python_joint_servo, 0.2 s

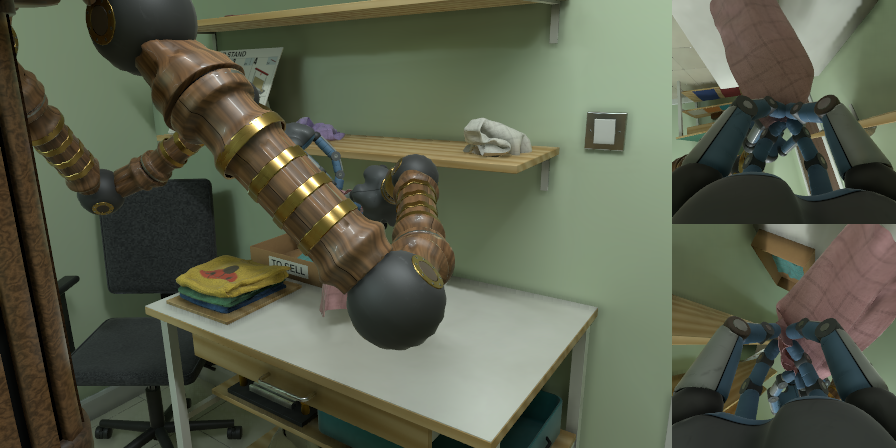R joints 87 47 -101 118 80 -42 -115, 656 -165 296, 52 75 -41, -76 63 17, 19, tips 0 -20 177, 18 0 176, 0 18 176, -17 -1 176. L joints 35 40 -74 122 46 -80 -65, 614 -106 337, 32 -61 -72, 69 67 -26, 4, tips 0 13 174, 11 4 173, -3 -11 173, -13 2 175. Torso joints 452. Base. Camera -358 -874 617, 76 59 -28, 61 -79 -4
right.servo_j([1.518, 0.824, -1.765, 2.064, 1.402, -0.736, -2.009])
right.gripper.move(0.019)
right.move_thumb(0.000, -0.020, 0.177)
right.move_index(0.018, 0.000, 0.176)
right.move_middle(0.000, 0.018, 0.176)
right.move_ring(-0.017, -0.001, 0.176)
left.servo_j([0.619, 0.703, -1.289, 2.135, 0.796, -1.403, -1.127])
left.gripper.move(0.004)
left.move_thumb(0.000, 0.013, 0.174)
left.move_index(0.011, 0.004, 0.173)
left.move_middle(-0.003, -0.011, 0.173)
left.move_ring(-0.013, 0.002, 0.175)
torso.move(0.452)
base.move(0.000, 0.000, 0.000)

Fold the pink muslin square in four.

right.servo_j([1.521, 0.825, -1.765, 2.063, 1.409, -0.738, -2.015])
right.gripper.move(0.039)
right.move_thumb(0.000, -0.028, 0.179)
right.move_index(0.029, 0.000, 0.180)
right.move_middle(0.000, 0.029, 0.179)
right.move_ring(-0.028, 0.001, 0.180)
left.gripper.move(0.000)
left.move_thumb(0.000, -0.001, 0.165)
left.move_index(-0.010, 0.000, 0.158)
left.move_middle(0.000, 0.011, 0.158)
left.move_ring(0.011, 0.000, 0.158)
